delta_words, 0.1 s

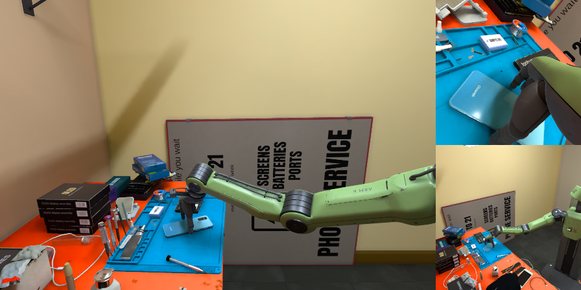R -116 468 774, -3 100 -3, -37 2 93, 57, tips 14 -2 124, 15 97 125, 6 44 72, -10 40 64. Camera 491, 0 25 97, 100 2 0

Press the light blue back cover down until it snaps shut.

R up 7 tipaway 0 close 1t500500500i500500500m500500501r500500501
